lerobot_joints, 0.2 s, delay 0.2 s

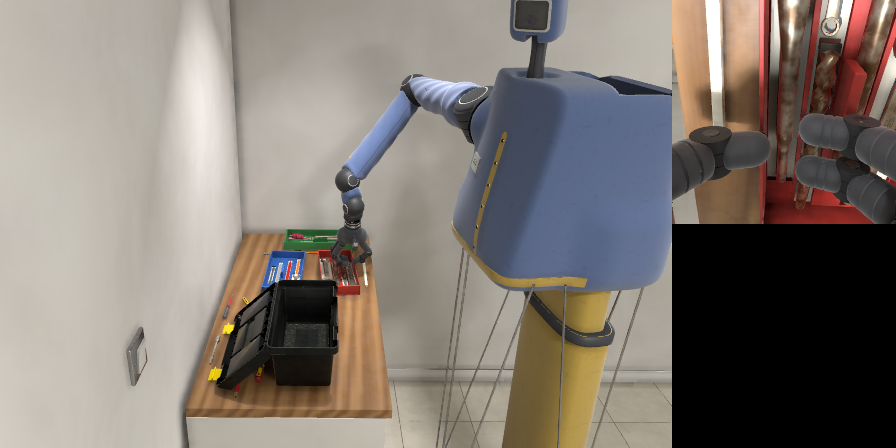R joints 59 90 -105 116 -54 -31 115, 355 -684 45, -2 -23 -97, 100 -6 0, 17, tips 0 -20 158, 15 19 160, -15 19 160. Torso joints 904. Base. Camera 718 1294 1061, -14 -91 -39, -99 15 1
{"j1.pos": 58.9, "j2.pos": 89.5, "j3.pos": -104.7, "j4.pos": 115.8, "j5.pos": -53.5, "j6.pos": -31.2, "j7.pos": 115.4, "grip.pos": 11, "thumb_x.pos": 0.0, "thumb_y.pos": -20.5, "thumb_z.pos": 158.4, "index_x.pos": 15.2, "index_y.pos": 18.8, "index_z.pos": 159.7, "middle_x.pos": -15.2, "middle_y.pos": 18.8, "middle_z.pos": 159.7, "t1.pos": 904.2, "forward.pos": 0.0, "left.pos": 0.0, "turn_left.pos": 0.0}

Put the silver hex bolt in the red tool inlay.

{"j1.pos": 60.1, "j2.pos": 93.3, "j3.pos": -102.3, "j4.pos": 117.5, "j5.pos": -52.7, "j6.pos": -21.2, "j7.pos": 112.3, "grip.pos": 27, "thumb_x.pos": 0.0, "thumb_y.pos": -32.5, "thumb_z.pos": 159.3, "index_x.pos": 15.2, "index_y.pos": 30.8, "index_z.pos": 159.7, "middle_x.pos": -15.2, "middle_y.pos": 30.9, "middle_z.pos": 159.7, "t1.pos": 904.3, "forward.pos": 0.0, "left.pos": 0.0, "turn_left.pos": 0.0}
